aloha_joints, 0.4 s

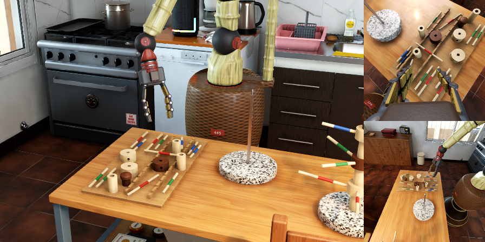R joints 34 0 40 104 43 37 -102, 499 -181 137, 32 27 -91, 56 -83 -5, 70. Torso joints 180. Base. Camera 2093 287 795, -90 -21 -38, -23 97 0
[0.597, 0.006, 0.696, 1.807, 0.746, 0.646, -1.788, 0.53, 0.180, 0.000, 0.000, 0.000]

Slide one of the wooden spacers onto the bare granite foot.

[0.486, 0.007, 0.803, 1.718, 0.993, 0.698, -2.093, 0.41, 0.180, 0.000, 0.000, 0.000]
